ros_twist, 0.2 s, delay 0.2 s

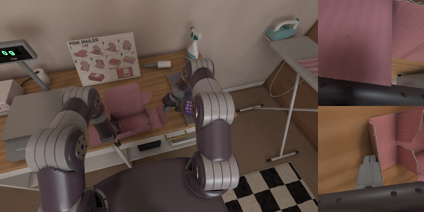R 500 -184 870, -3 44 -90, -3 90 44, 0. L 508 131 848, 65 2 -76, -3 100 0, 7. Base. Camera 42 -20 1678, 52 -15 -84, -27 -96 0

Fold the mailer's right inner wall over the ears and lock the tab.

right_twist: {linear: {x: -0.011, y: 0.029, z: -0.022}, angular: {x: 0.16, y: 0.00, z: -0.04}}
right_gripper: {position: 0.005}
left_twist: {linear: {x: 0.001, y: -0.001, z: -0.008}, angular: {x: 0.00, y: 0.00, z: 0.00}}
left_gripper: {position: 0.001}
cmd_vel: {linear: {x: 0.000, y: 0.000}, angular: {z: 0.00}}
